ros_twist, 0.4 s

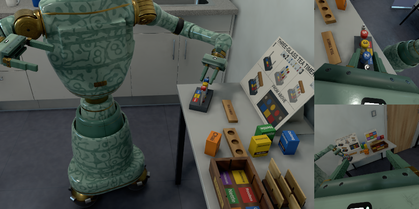R 416 -216 406, 47 86 -22, 87 -49 -5, 110. L 302 474 105, 41 -63 -66, -83 -55 1, 36. Base. Camera 1286 -210 808, -74 32 -59, 39 92 1

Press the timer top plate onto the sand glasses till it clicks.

right_twist: {linear: {x: 0.000, y: 0.000, z: 0.000}, angular: {x: 0.00, y: 0.00, z: 0.00}}
right_gripper: {position: 0.110}
left_twist: {linear: {x: -0.002, y: 0.005, z: 0.029}, angular: {x: 0.00, y: 0.00, z: 0.00}}
left_gripper: {position: 0.036}
cmd_vel: {linear: {x: 0.000, y: 0.000}, angular: {z: 0.000}}
